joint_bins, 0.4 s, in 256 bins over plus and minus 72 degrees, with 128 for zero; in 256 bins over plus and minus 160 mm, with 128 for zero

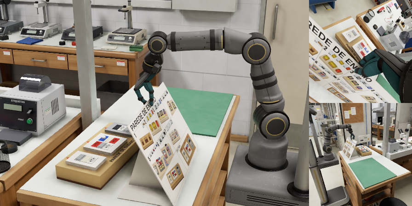R joints -21 9 -9 85 -2 71 10, 466 98 256, -37 -2 -93, 93 3 -37, 0, tips 13 34 104, 17 45 105, 3 45 105. Torso joints 584. Base. Camera 31 1340 793, 29 -88 -38, -95 -32 0

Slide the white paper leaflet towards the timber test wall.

128 128 128 128 128 128 128 18 127 116 132 128 138 131 128 135 130 128 128 128 128
